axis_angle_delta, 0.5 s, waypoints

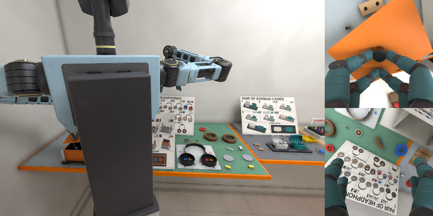R 332 -360 380, 0 0 -100, 0 100 0, 112, tips 19 -66 131, 19 66 131, -19 66 131, -19 -66 131. L 383 198 138, 2 0 -100, -70 -72 -2, 15, tips 19 16 130, 19 -15 130, -19 -4 130, -19 5 130. Base. Camera -506 20 590, 87 -35 -35, -37 -93 0

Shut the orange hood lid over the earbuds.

right position: 0.1 0.0 0.0; index: 0.0 0.0 0.0
left position: -3.8 1.2 -1.1; rotation: -0.01 0.05 -1.00 14.4; gripper: 0.1; thumb: 0.0 -2.3 -1.1; index: 0.0 3.5 -2.3; middle: 0.0 3.3 -2.5; ring: 0.0 -3.2 -2.4
base: 0.0 0.0 0.0
